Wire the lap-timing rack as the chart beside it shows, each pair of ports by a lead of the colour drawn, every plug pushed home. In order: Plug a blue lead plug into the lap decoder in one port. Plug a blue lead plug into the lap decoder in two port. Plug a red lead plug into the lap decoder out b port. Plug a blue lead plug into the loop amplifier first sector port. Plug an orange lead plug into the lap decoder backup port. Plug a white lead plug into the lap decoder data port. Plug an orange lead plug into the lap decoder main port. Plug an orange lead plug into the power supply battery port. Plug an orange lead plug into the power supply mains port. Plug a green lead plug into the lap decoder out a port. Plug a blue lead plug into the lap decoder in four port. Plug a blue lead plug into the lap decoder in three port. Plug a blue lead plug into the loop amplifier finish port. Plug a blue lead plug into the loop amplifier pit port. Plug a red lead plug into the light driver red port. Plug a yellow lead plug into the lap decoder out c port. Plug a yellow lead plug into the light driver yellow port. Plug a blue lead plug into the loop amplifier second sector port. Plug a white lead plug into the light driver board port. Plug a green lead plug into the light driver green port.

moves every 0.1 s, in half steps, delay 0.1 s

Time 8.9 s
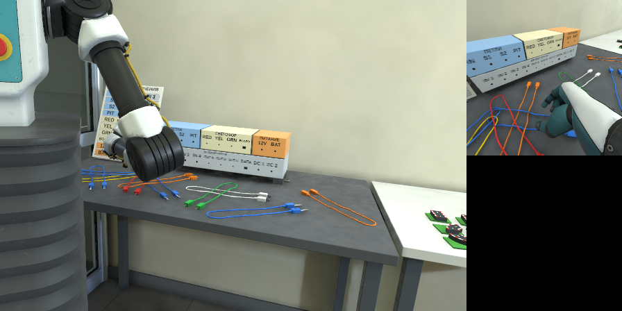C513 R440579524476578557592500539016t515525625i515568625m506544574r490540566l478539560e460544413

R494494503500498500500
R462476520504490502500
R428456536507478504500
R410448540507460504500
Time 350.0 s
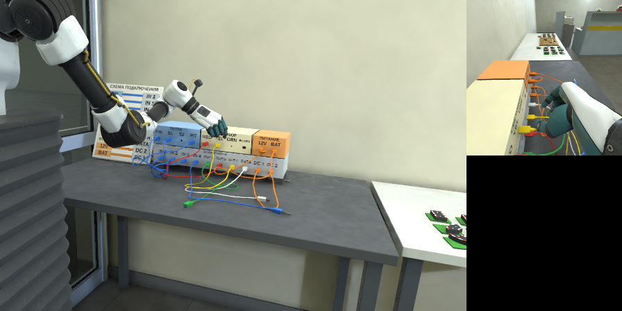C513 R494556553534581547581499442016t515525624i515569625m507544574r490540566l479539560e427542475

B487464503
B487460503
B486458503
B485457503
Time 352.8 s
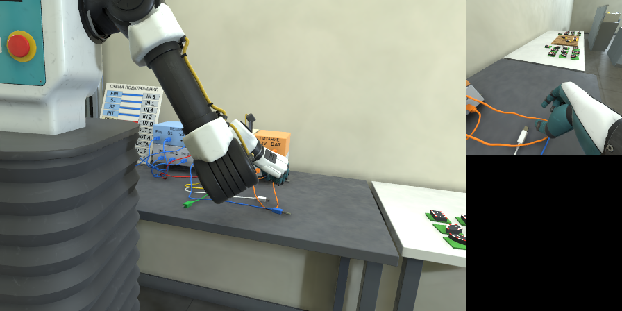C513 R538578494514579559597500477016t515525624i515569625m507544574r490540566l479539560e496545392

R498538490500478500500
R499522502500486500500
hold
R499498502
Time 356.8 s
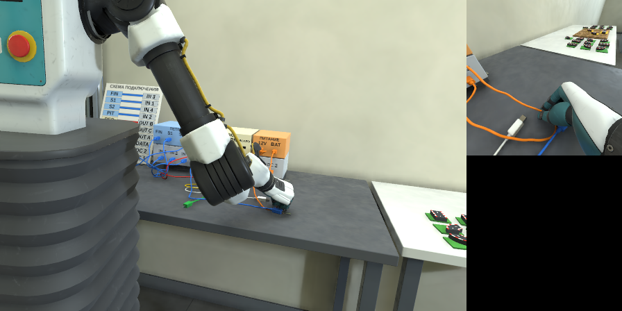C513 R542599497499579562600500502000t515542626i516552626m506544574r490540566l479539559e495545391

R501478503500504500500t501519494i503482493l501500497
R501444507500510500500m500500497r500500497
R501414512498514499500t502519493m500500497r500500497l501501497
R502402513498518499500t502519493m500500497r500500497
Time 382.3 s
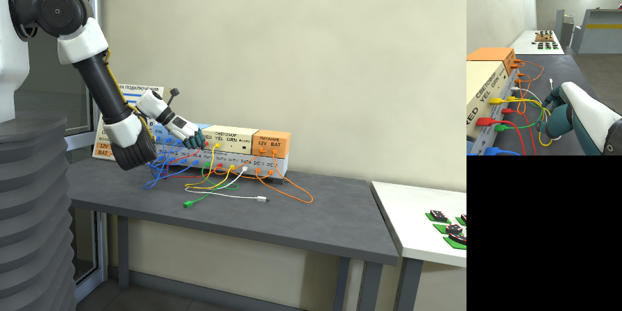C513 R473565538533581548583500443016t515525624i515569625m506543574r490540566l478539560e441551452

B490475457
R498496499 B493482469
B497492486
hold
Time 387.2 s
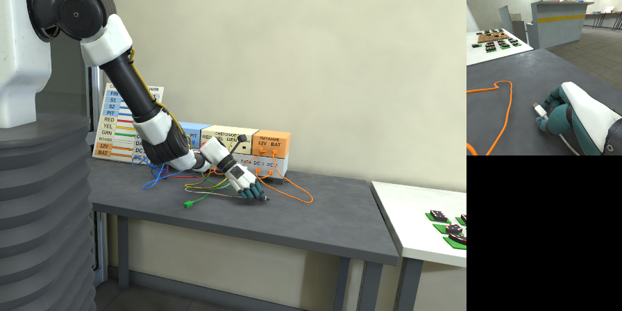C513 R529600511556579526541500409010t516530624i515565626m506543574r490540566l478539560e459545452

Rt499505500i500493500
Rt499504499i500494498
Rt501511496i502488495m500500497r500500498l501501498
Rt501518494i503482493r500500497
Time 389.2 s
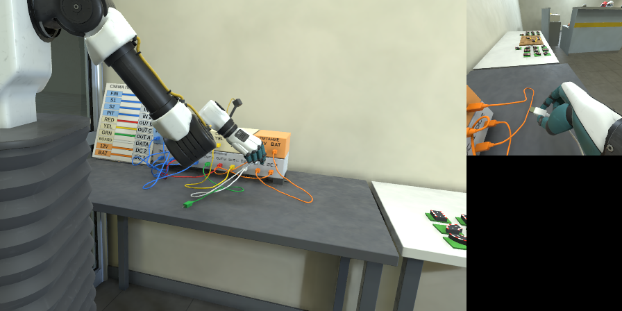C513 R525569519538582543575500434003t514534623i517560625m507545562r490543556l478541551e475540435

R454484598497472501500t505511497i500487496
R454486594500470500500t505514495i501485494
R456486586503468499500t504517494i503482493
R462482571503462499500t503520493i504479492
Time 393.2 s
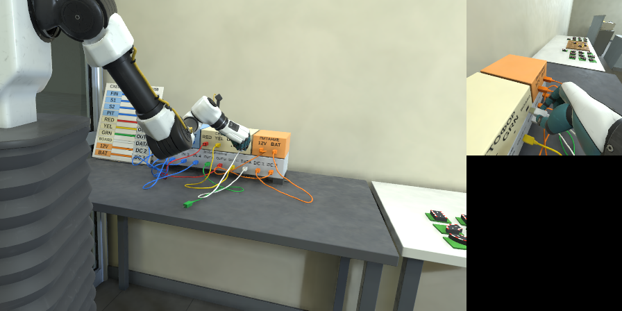C513 R514567553519582554596496473003t516534624i516559625m507545562r490543556l478541551e460543457

R502496510
R503496506500502500500
R503496506500508500500t502513496i502487495
R502496508501512498500t503515495i502483494
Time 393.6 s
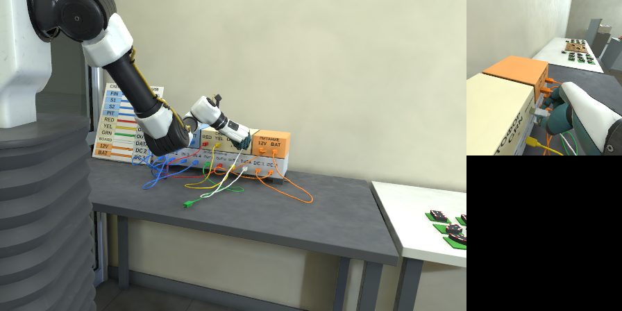C513 R515567555522582553596493471003t515534623i516560625m507545562r490543556l478541551e458542460

Rt505518494i503481492
R499496506502504501500t507521493i504478491
Rt508523491i505476489
Rt508525490i504473487
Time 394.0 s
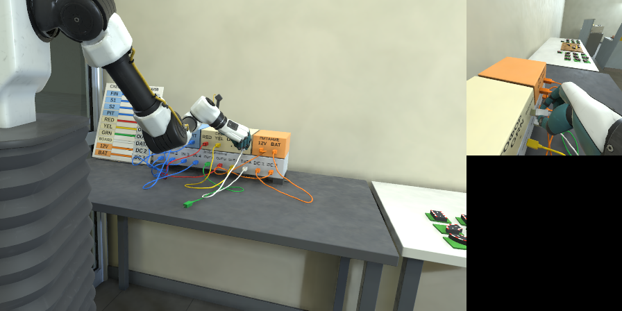C513 R515567555525582551594493466002t513535623i516560625m507545562r490543556l478541551e456541463

R497496505
R496496503501498498500t509525490
R492496489501492498500
R487496477500488500500
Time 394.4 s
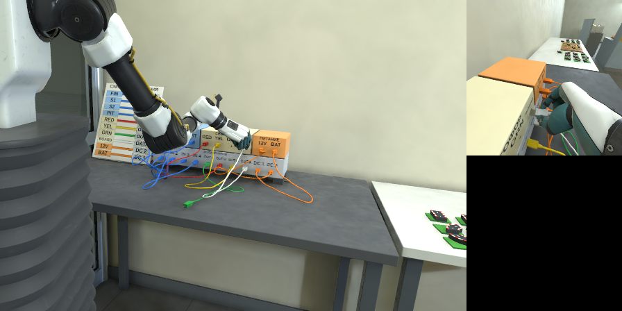C513 R515567555525582552594493466002t513535623i517559625m507545562r490543556l478541551e456541463

R491496479500490500500
Rt504518494i502481493
R497496496t502511497i500488496l500501500
hold
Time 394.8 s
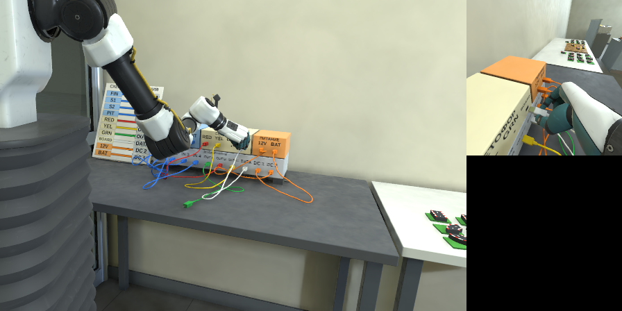C513 R514567553522582553596493472003t518534624i517559625m507545562r490543556l478542551e459543457

Ri501488496
Ri502489496l501500500
hold
R498494499499498502500
R498492504496494503500t500512496
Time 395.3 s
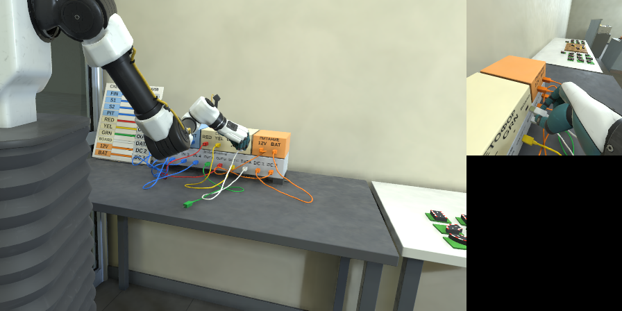C513 R513567553522582553596493472004t519533624i516559625m507545562r490543556l478542551e459543457

R499490506496494500500
R500494509
R500496509
R500496509
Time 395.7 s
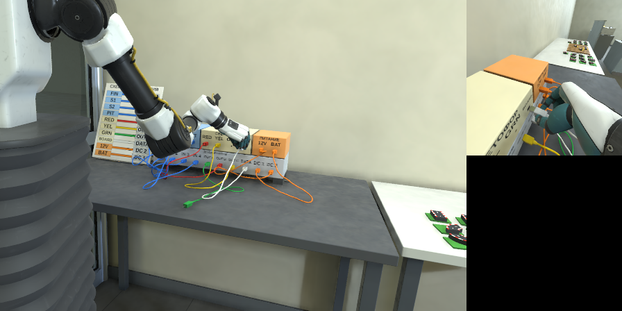C513 R514566554520583552597493475004t518534624i516559625m507545562r490543556l478542551e459542458

R502496505502504501500
R503496506502510501500
R501496507500510500500t501514495i503485494
R499496506500506500500t502517494i503482493
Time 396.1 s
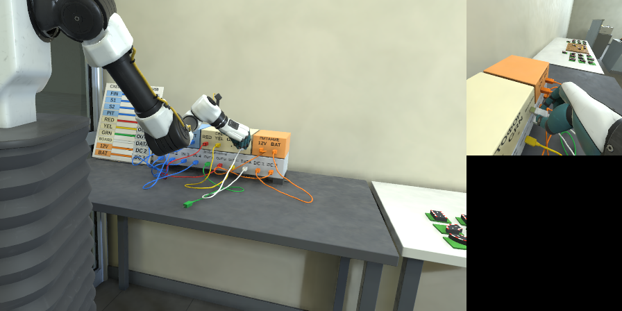C513 R514566555520583552596493473003t517534624i516560625m507545562r490543556l478542551e458541461

Rt503520493i503480492
Rt504523491i504478491
Rt505526489i505474488
R499494502
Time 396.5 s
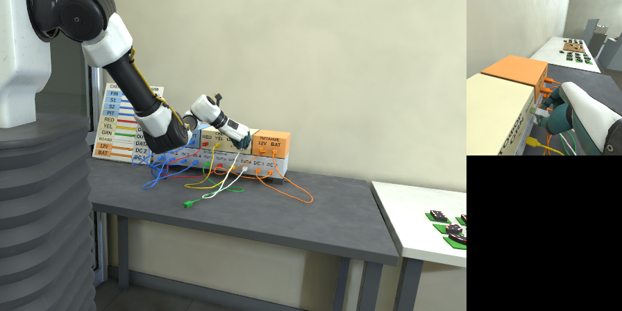C513 R514566555522583551595494469003t515534624i516559625m507545562r490543556l478542551e457541462

R495494488501494498500
R490496476501488498500
R492498477500490500500t504523491i504477490
Rt502514495i502485494
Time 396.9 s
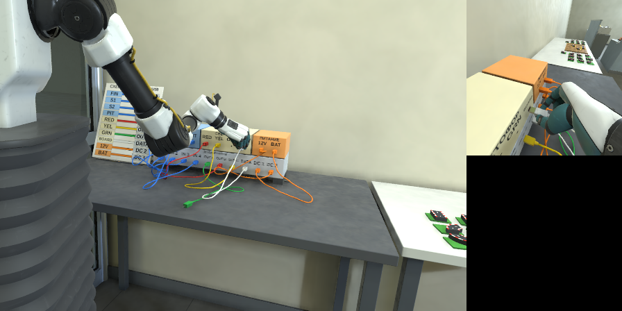C513 R513566553521583552596493473002t516534624i516559625m507545562r490543556l478542551e459542458

R496494495t502511497i502488497
Ri502488496
hold
Rt501512496
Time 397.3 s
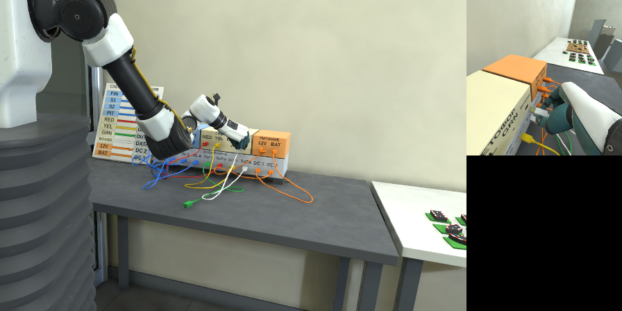C513 R513566552519583552597493475004t517533624i516559626m507545562r490543556l478542551e460543456

hold
hold
hold
hold
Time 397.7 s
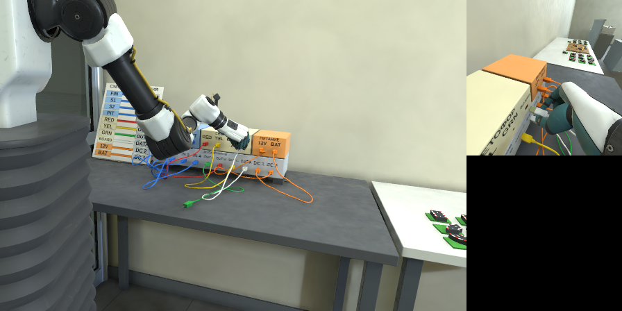C513 R513566552519583552597493475004t517533624i516559625m507545562r490543556l478542551e460543456

R502498505498504499500
R505500512497506501500
R503498511
R502496510500502500500
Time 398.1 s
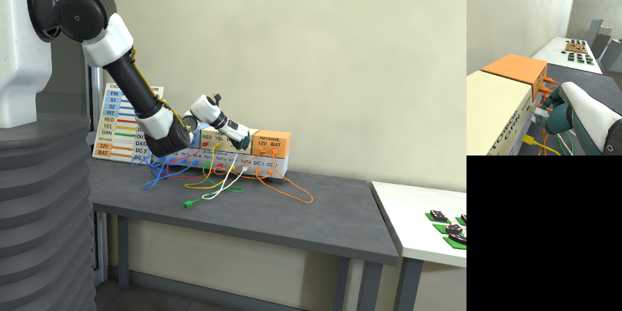C513 R514567553520584551596493473004t517533624i516559625m507545562r490543556l478542551e458542459

R501496507
R501496507
R501496507500506500500t501513496i502487496
R501494507500512500500t502516495i503484494
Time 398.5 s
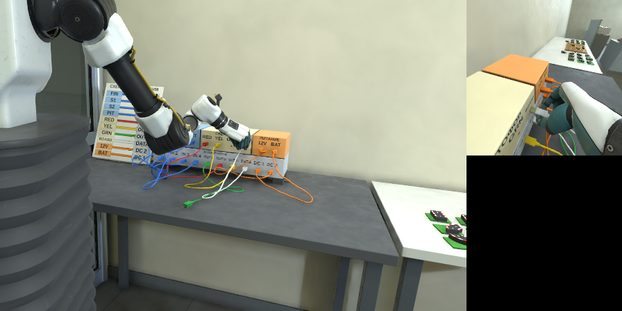C513 R515567555521584550596493471003t515534624i516560625m507545562r490543556l478542551e458541461

R501496507t503518493i503481492
R499498506501504498500t505521492i504478490
Rt506523491i504476489
Rt507525490i504473488
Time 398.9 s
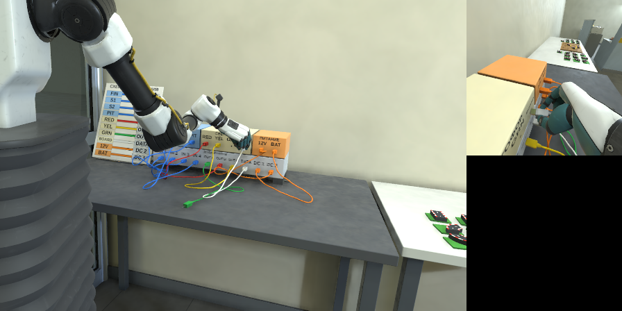C513 R515567555524584549594493466002t513535623i520560625m507545562r490543556l478542551e456540464

Ri500472487
R495494502t509524490i502473487
R493494487500492500500
R490496476500488500500
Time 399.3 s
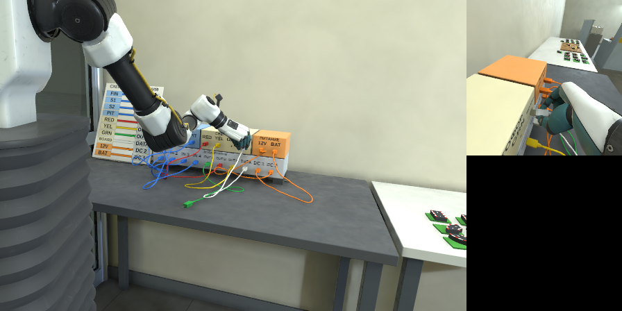C513 R515567556524584549594493466002t513535624i516559625m507545562r490543556l478542551e456540464

R492496477500490500500t506523491i504477490
Rt501515495i502486495
R498496495t500511496i502489496
Rt499511496
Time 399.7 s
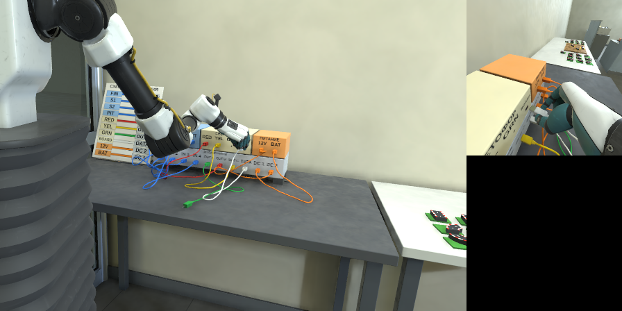C513 R514567553521584550596493472003t519534624i516559625m507545562r490543556l478542551e458542459

hold
R497496501
R497496505492498502500
R497496510484498505500
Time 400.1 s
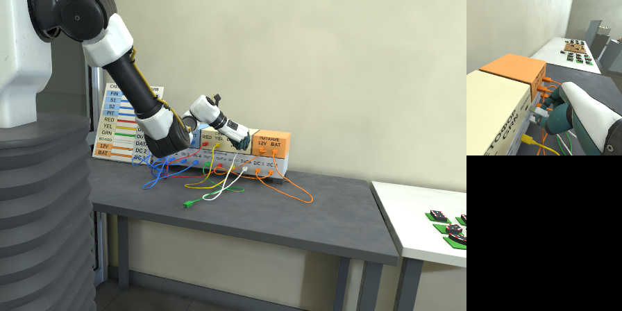C513 R514567553521584550596493472003t518534624i516559625m507545562r490543556l478542551e459542458

R501496512486498504500
R502496510
R501496507
R501496507500502500500
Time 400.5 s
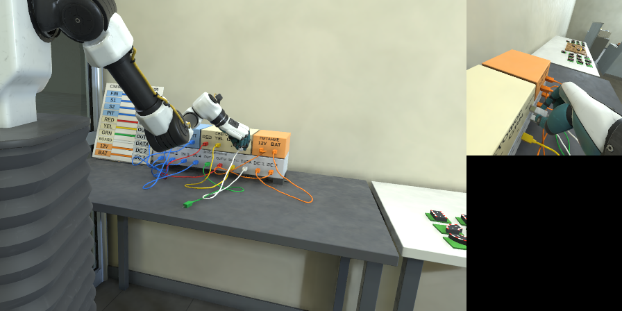C513 R514567555518588543596493474003t518534624i516559625m507545562r490543556l478542551e457540464

R502494505501508498500t499511497i502488496
R502494508501512498500t500514496i502485495
Rt502517494i503482493
R499496506500504500500t504519493i504479492
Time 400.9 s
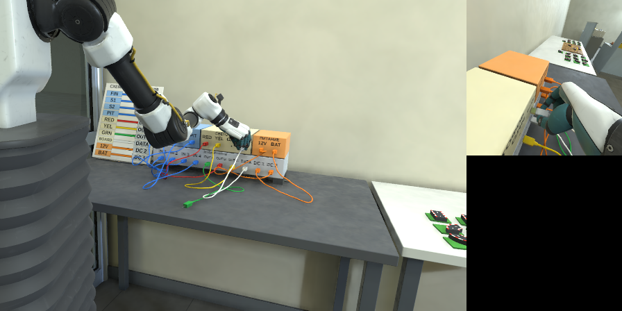C513 R515567556521588542595493468003t514535623i516560625m507545562r490543556l478542551e456538467

Rt506521492i504476490
Rt506523491i504473488
Rt506523490i502471486
R494496503t507523490
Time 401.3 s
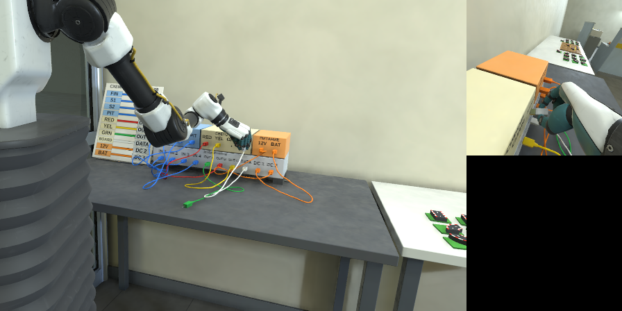C513 R515567556521589541594493467001t514536623i520560626m507545562r490543556l478542551e456538468

R490496490502494501500
R485496476502488501500
R490498476500490500500t506522491i503475489
Rt504515495i502483494
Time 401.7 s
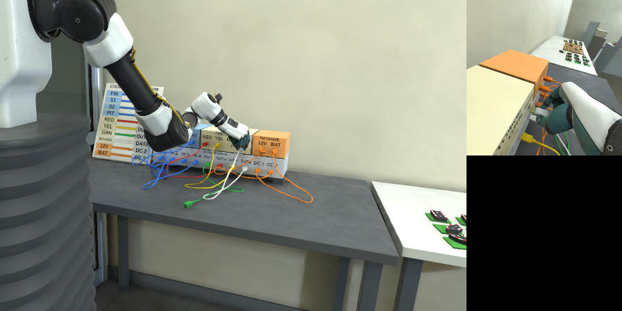C513 R513567553519588543596493472002t517535624i517559625m507545562r490543556l478542551e457540464

R498494495500498500500t502510497i500488496
Ri500487495
R498496499t500511497
Ri502488496
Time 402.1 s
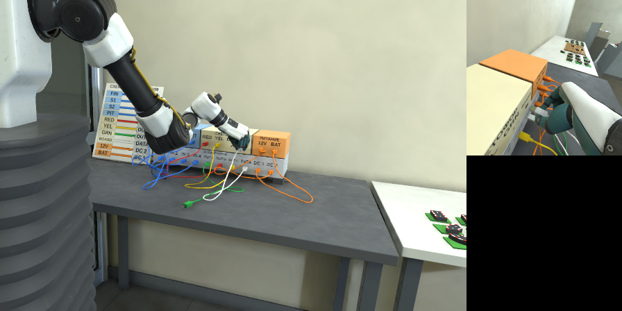C513 R513567553518588543596493474003t519534624i516559625m507545562r490543556l478542551e458541462

hold
R499494502496502500500
R500490509492506502500
R500490513492506502500
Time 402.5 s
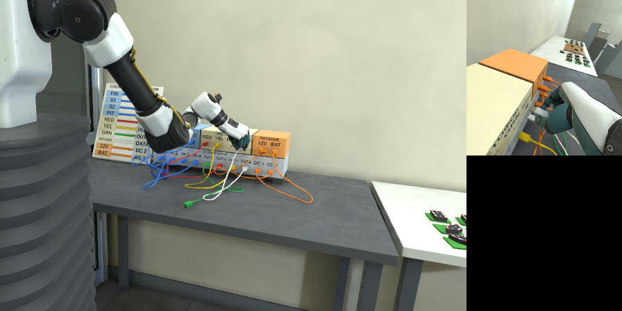C513 R513567553518589541596493473004t518533624i516559625m507545562r490543556l478542551e458540463

R501492512
R501496507
R502496505t499512496
R502494505500504500500
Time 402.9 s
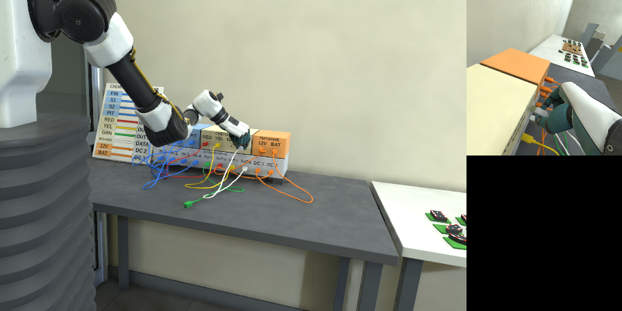C513 R514567556518591538595493471004t518533624i516559625m507545562r490543556l478542551e456537468

R501494507500510500500t499513496i502487496
R499496506500510500500t501516494i503484494
Rt502518493i503481492
Rt503521492i504478491
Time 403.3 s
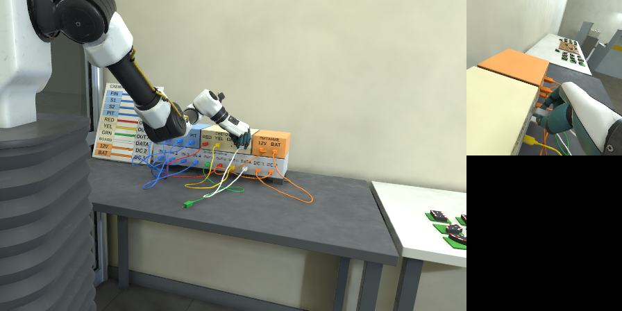C513 R514566557520591537594493466003t516534624i516560626m507545562r490543556l478542551e454535472

Rt503523491i505475489
Rt504527488i506472486
R499496502503504499500t504529487i506470485
R499496502501510498500
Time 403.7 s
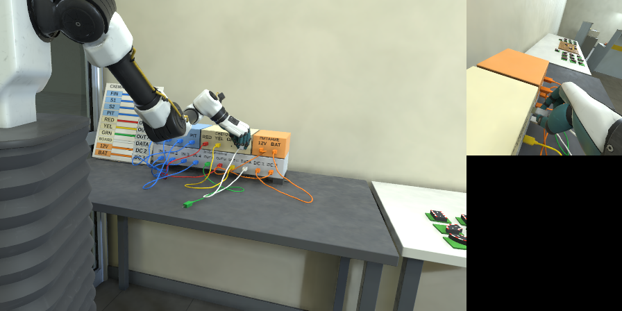C513 R515566557520591537594493465002t516535624i516559625m507545562r490543556l478542551e454535472

R500496504500514500500
R500496509500514500500
R501496512503514499500
R500496513501512498500
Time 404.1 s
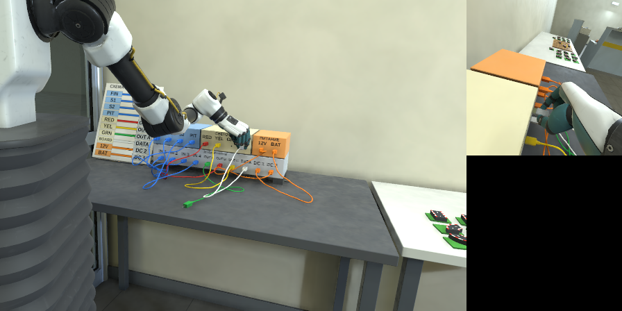C513 R515566557524591534590493457002t514535624i516559625m507545562r490543556l478542551e452533476

R501496514500512500500
R502496517500512500500
R501496519503508499500
R502498522t506528487
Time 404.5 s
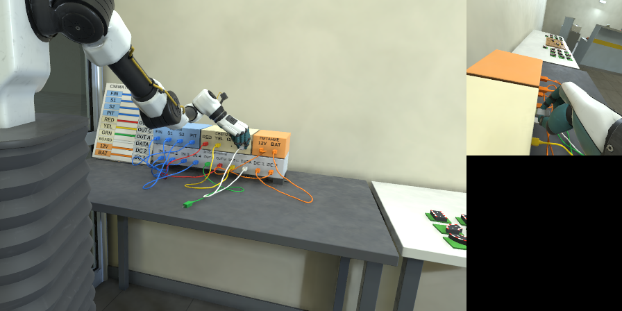C513 R515566558526591531585493449001t512536623i516560625m507545562r490543556l478542551e450528481

R504498522503502499500
R503496520501506498500
R499496518
hold
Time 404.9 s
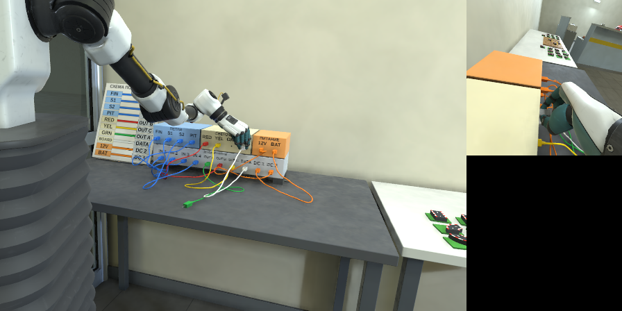C513 R516567559528591530583493445000t507538622i515561626m507545562r490543556l478542551e449524485

hold
R494496511
R494496508
hold
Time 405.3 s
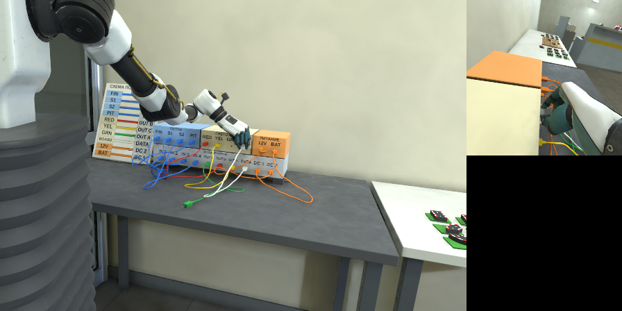C513 R515566560528591530583493445000t508539621i515562626m507545562r490543556l478542551e449524485

hold
R495496504t508519493i505474489
R497496501t503506498i502491497
R498496499t500499500i500501500
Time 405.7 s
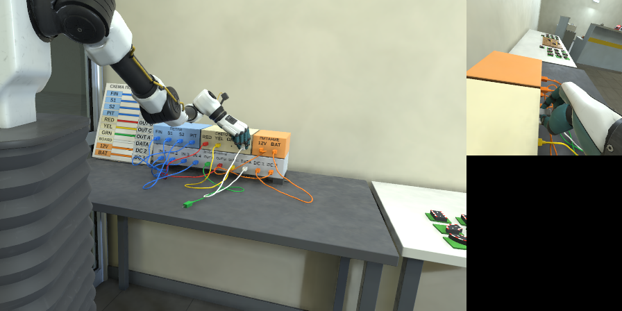C513 R515566559528591531583493445000t508539622i515562626m507545562r490543556l478542551e449525485

Rt500497500i500503500
Rt500495500i500504499
Rt504492501m500499505r500498504l501498503
Rt505493502i499501499m500499504l501497504
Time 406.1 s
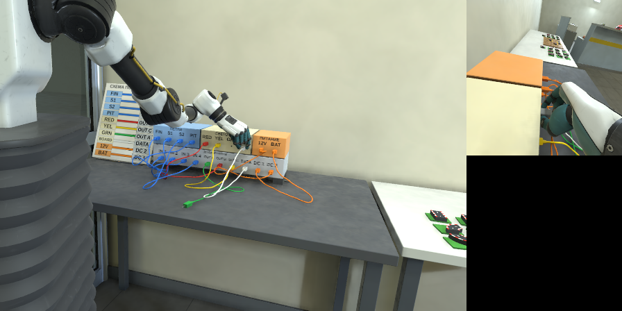C513 R515567560528591531584493446006t508534622i515566625m507545563r490543556l478542551e449526484

Rt505495502i499499500m500498508r500498507l500499504
Rt504498501i500499500m500498505r500500504l500499502
R499496497t502499501m500500506r500500504l500500502
R500498496505496498500m500500502
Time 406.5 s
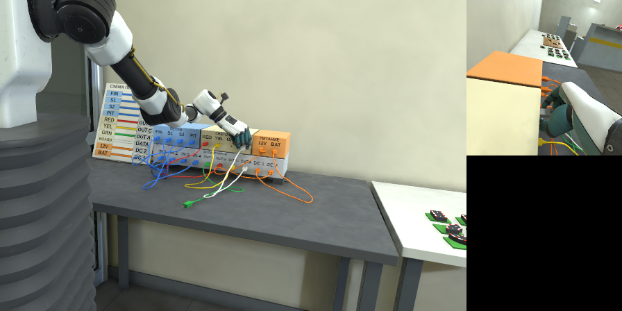C513 R515567560528591531584493446011t513528624i515567625m507542570r490541562l478540555e449526484

R499500488514486499500t502499501m500501502r500500502l500500502
R501502482522476498500m500501502r500500502
R499502481523472499500t501499500l500500502
R499500481522472498500r500499501
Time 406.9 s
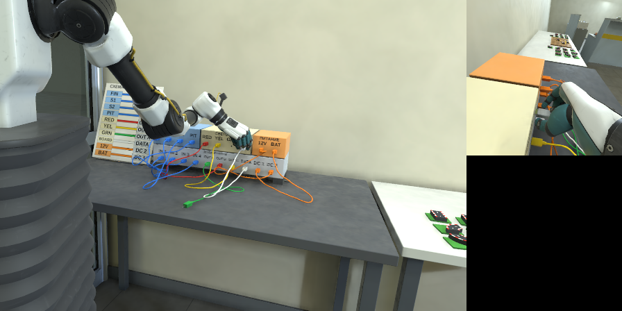C513 R515567559526587542588496453013t515527625i515567625m507543573r490541565l478540558e452534475

R498500483522474496500l501500501
R498500487517480498500
R498498492510490498500
hold
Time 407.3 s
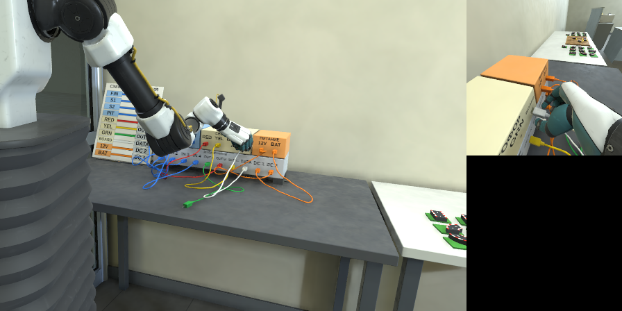C513 R515568556518580558595500469013t515527624i515567625m507543574r490540566l479540559e459542459

hold
hold
R498496499t500505500i500496500
hold
Rt500505500i500496500
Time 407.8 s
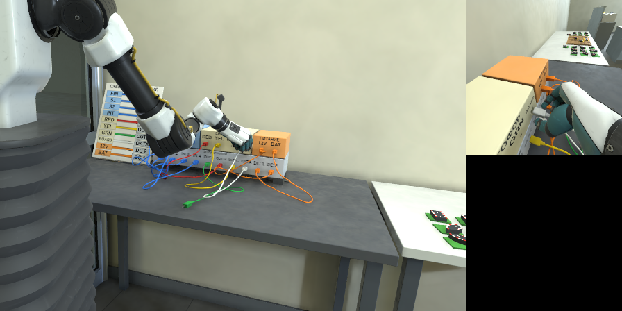C513 R515568556518579559596500471012t515528624i515566625m507543574r490540566l479540559e460542458

Rt500505500i501496500
Ri501496500
Rt499500500i501496500
Rt500504499i500497499
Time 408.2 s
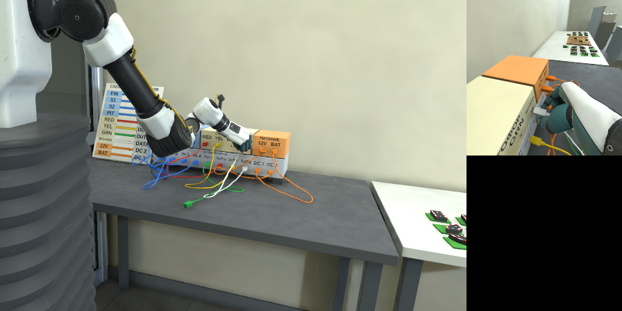C513 R515568556518579559596500470005t515533625i516562626m507543574r490540566l479540559e460542458

Rt501510497i501491497m500500497r500501498l500500499
Rt502517495i502486495r500500497l500500497
Rt502516494m500500497r500500497
Rt501516495i502485495m500500497r500500497l501501498
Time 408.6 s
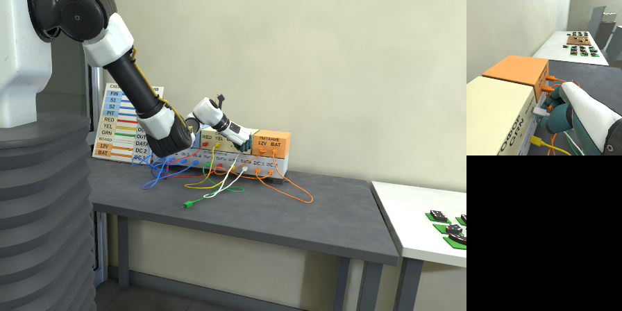C513 R515568556518579559596500470003t515534624i516560625m507543572r490540564l479540558e460542458

Rm500500497r500500497l501501498
Rt502515495m500500497r500500497l501501498
Rm500500497r500500497l500500498
hold
Rt503524490i504477490m500500497r500501498l500500498
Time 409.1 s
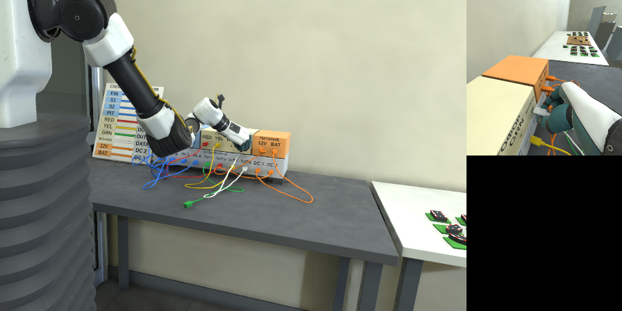C513 R515568556518579559596500470002t515534624i516560625m507544568r490540560l479541554e460542458

R496494498t504531486i506471486m500500497r500501498
R496490503500504500500i504469484l500501498
R495488509500514500500m500501498r499501498
R494490506500518500500t505530486
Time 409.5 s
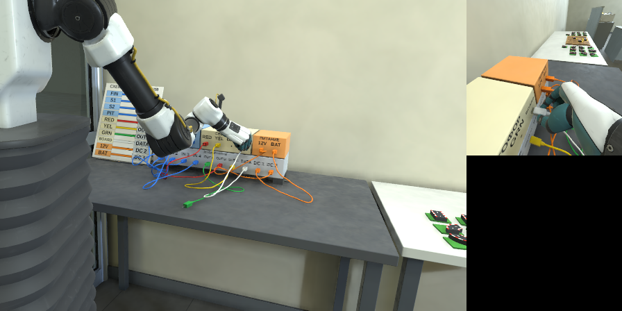C513 R515567556519579559595500469001t515536624i516560625m507544564r490541557l479541552e459542459

R495492504500512500500t507530486r500501499
R500496504500506500500
R499502506503504499500
R499504506503504499500
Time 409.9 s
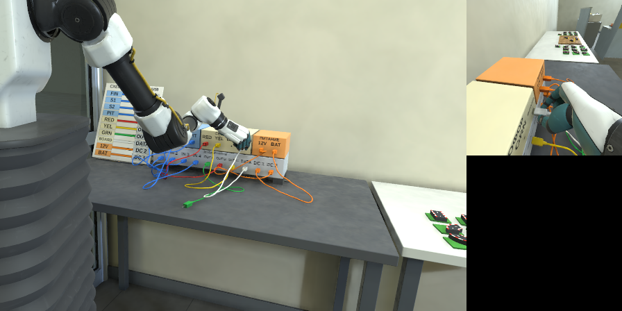C513 R515567556524579556592501460001t512536624i516560625m507545563r490542556l478542551e456541463

hold
R499498506500502500500
R500496509500504500500
R501494512500504500500
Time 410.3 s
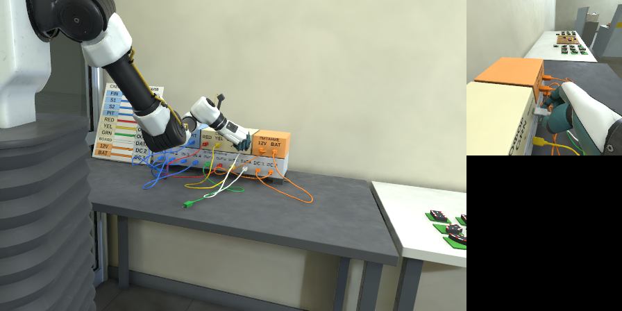C513 R515568557525579556591501458001t512536624i516560625m507545563r490542556l478542551e456540464

R500494513501504498500t510529486i506470485r499501499
R499496515501506498500
R500496516500506500500
R500496516502504501500
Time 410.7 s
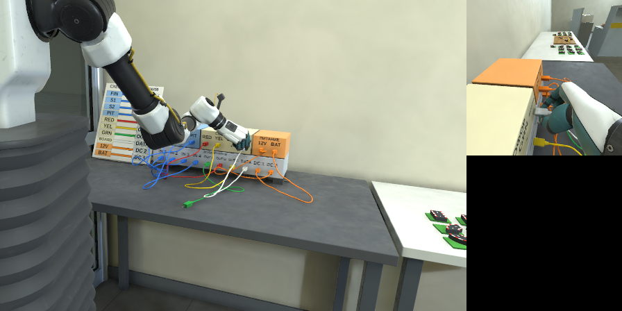C513 R515567557528579555589500455001t511537623i515561625m507545563r490543556l478542551e454539467

R500496516t512528488i506469485
hold
hold
hold
